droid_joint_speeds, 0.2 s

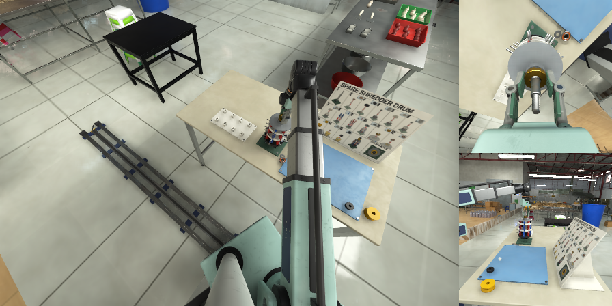R joints -51 103 119 119 0 -103 -97, 481 524 225, 0 -1 -100, -54 -84 1, 38. Torso joints 668. Base. Camera -10 226 783, 26 42 -87, 85 -53 0

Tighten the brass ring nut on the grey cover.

[0.01, 0.00, 0.000, 0.000, 0.02, 0.00, 2.11, 1.00, 0.000, 0.000, 0.000, 0.00]
